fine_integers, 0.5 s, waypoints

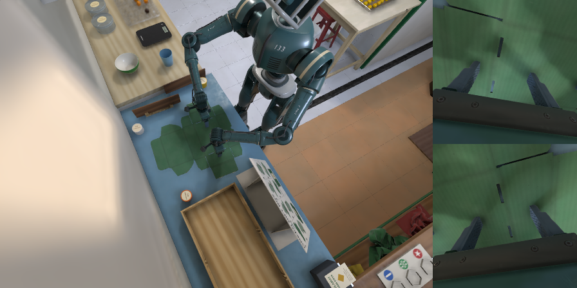R 462 -72 17, 0 6 -100, -28 -96 -5, 86. L 519 122 18, -2 -6 -100, -29 -95 6, 85. Base. Camera 777 457 1129, -23 -30 -93, -79 62 0
46223,-7232,1749,-30537,4414,123,8562,51933,12169,1792,30438,-4558,-182,8526,0,0,0

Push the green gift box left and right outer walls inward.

45748,-7654,980,-30624,3890,40,8547,50789,11965,1012,30444,-4140,-180,8536,-6,11,0
